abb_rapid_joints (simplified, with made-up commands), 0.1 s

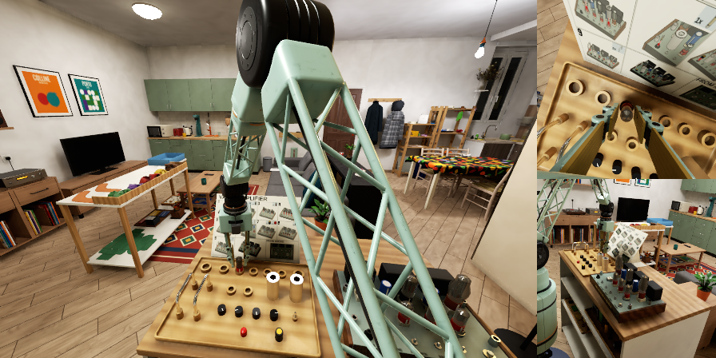R joints -10 31 111 0 38 19, 715 120 953, 0 0 -100, -15 -99 0, 37. Torso joints 75. Base. Head -17 20. Camera 69 183 1545, 90 -27 -34, -29 -96 0
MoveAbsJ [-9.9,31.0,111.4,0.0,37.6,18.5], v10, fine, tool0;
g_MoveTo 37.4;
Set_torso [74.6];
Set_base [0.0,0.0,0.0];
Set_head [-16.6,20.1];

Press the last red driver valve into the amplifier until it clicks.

g_MoveTo 0.0;
